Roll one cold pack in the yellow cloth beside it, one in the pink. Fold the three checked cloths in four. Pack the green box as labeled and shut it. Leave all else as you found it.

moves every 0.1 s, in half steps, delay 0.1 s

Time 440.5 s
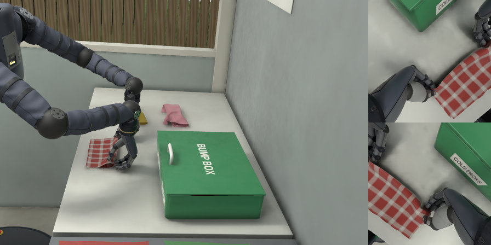C523 R447699623433574494572566519018t515530624i521564625m504563625r488563622l472565609e410637559 L444700676433573486426434511000t515461625i522448626m503449625r488453622l472451610e398636738

R499500518t501507498 L499500501494498500500
R499500518t500501500i500499500 L500500500494498500500
R497500517t499497501i500501501m500501501 L500500500496498501500
R497500517t499496502i500502501r500499500
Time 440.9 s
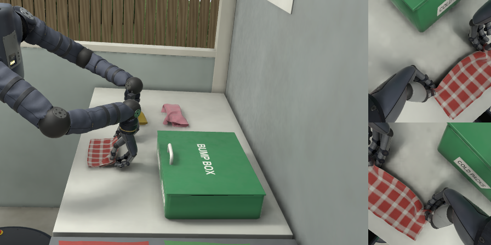C523 R447699626433574494572567519004t516541621i521558624m504561624r488558622l472560609e411637562 L444700676433572482425435512000t515461625i522448626m503449625r488453622l472451610e397636739

R499500516t499496502l500499500
R500500511t500496502r500499500
R499500507r500498500l500498500
R499500504m500500501
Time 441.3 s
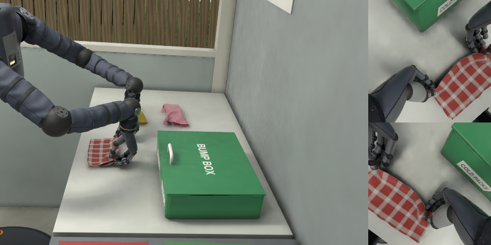C523 R447699629433574494572567519010t515536623i521559625m504561624r488558622l472560609e411637564 L444700676433572481426434513000t515461625i522448626m503449625r488453622l472451610e397636739

hold
Ri500500501
Rl500499500
Rt500502500i500499500m500499500
Rt500508498i500495499m500498499r500499500
R497502500t501514495i499492497m500496498l500499500
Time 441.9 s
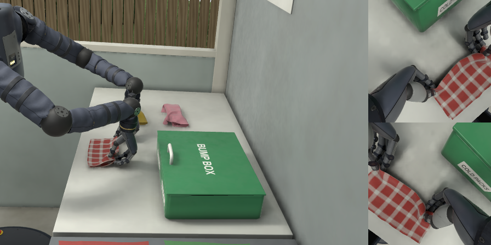C523 R446699630433574494572567519011t515535624i521560625m504561625r488556622l472558609e411637565 L444700676433572481426434513000t515461625i522448626m503449625r488453622l472451610e397636739

R496504499t502516494i499491497m500495498r500498500
R496504499l500499500
hold
hold
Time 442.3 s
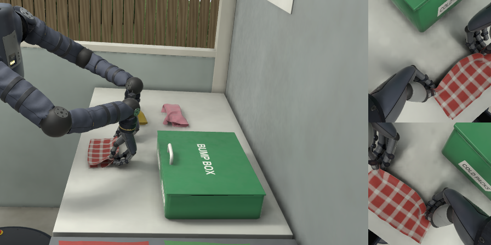C523 R446699630433574494572566519001t515541622i521556624m504557624r488554622l472557609e411638564 L444700676433572481426434513000t515461625i522448626m503449625r488453622l472451610e397636739

Ri500493498l500499500
Rm500497500
Rt501512495
Rt501513495i499492497m500497499r500499500
Rl500499500
Rm500497499
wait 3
Rt502514495r500499500
R500498500501500499500 L500498500499500499500
R499494499501500496500 L500494500500500497500
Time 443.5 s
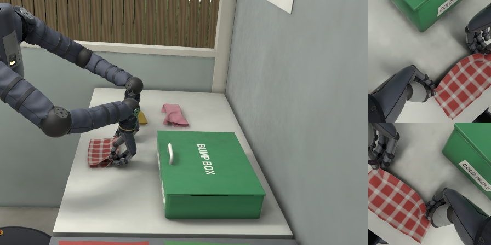C523 R446700630433574494572567519000t515541623i520556625m504556625r488553622l472555609e411638564 L444700676433572481426434513000t515461625i522448626m503449625r488453622l472451610e397636739

R499488499501500493500i500491497m501496498l500499500e500492486 L497488500501502493500
R499484499501500490500e501490482 L496482499501502490500
R499478499503498489500 L493478499501500487500
R497474497503498489500 L493474499503500486500
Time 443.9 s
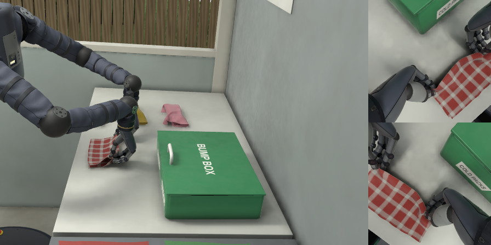C523 R446698630437577495575563520000t515541623i521556625m504557625r488552622l472554609e411637562 L444698676436575482423438513000t515461625i522448626m503449625r488453622l472451610e396635741

R499468496503498486500 L493470499504502484500
R496468496503498480500 L493466499504502482500
R494464494503498477500 L489464500504502479500
R490460496501500476500 L486460500504502476500
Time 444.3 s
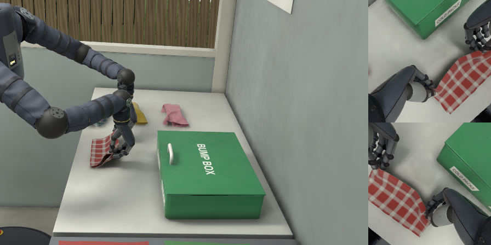C523 R446692629446584496582553523000t516541623i521556625m504557625r488552622l473554609e410635556 L443692676446582484416447512000t515461625i522448626m503449625r488453622l472451610e393633746

R489458497503500475500 L484458499504502473500
R487456496503500475500 L484456499506502472500
R489454494503500475500 L486454497507502473500
R489454494501500473500 L487452499507502473500
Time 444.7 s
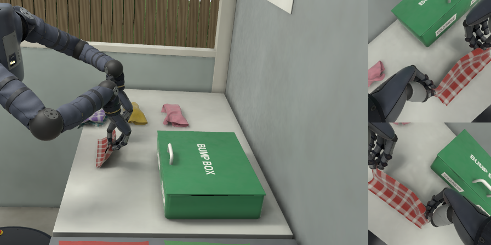C523 R444683628463593497590537524000t516541623i521556625m504557625r488552622l473554609e408633549 L441683676463592488407464512000t515461625i523448626m503449625r488453622l472451610e389630751

R490454496501500473500 L489452500506500475500e490480518
R490456496501500476500 L489454500504500476500
R493462499501500482500 L492462500503500480500
R493472499500500486500 L492472500503500486500
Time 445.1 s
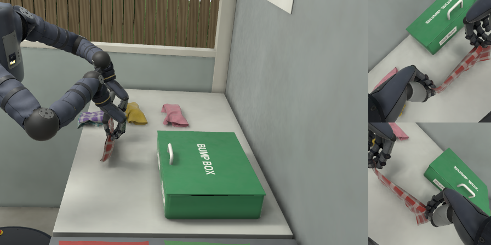C523 R443673627482598499595518524000t516541623i521556625m504557625r488552622l473554609e406631544 L439673676481598492402482511000t515461625i523448626m503449625r488453622l472451610e387627755

R497480500501500490500 L496482501501500490500
hold
R500498500
hold
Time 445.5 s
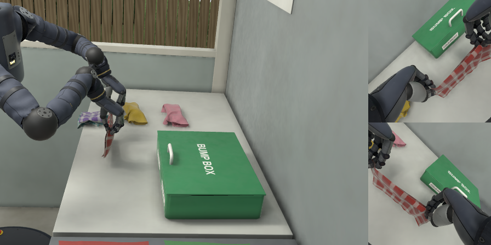C523 R442669627490599500597510524000t516541623i521556625m504557625r488552622l473554609e406630543 L438669676489599493401490511000t515461625i523448626m503449625r488453622l472451610e386626756

hold
L499500499
hold
hold
